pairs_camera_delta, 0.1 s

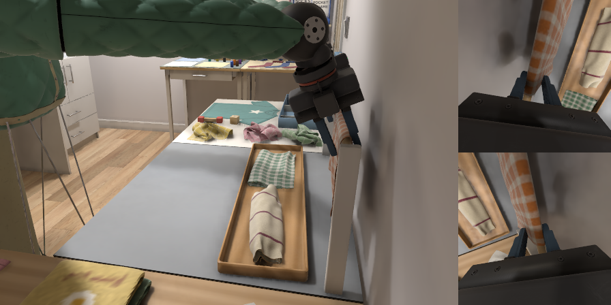R 201 -14 644, 44 83 35, 88 -32 -35, 31. L 246 -89 826, 39 91 16, -88 32 34, 31. Base. Camera 494, -1 -93 -38

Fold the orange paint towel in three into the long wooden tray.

R: position x=+2 y=+9 z=+3 rotation rx=+0.1 ry=-0.1 rz=+0.5 grip=-2 | L: position x=+2 y=+9 z=+3 rotation rx=+0.1 ry=-0.2 rz=+0.4 grip=-2 | base forward=+0 left=+0 turn_left=+0.0
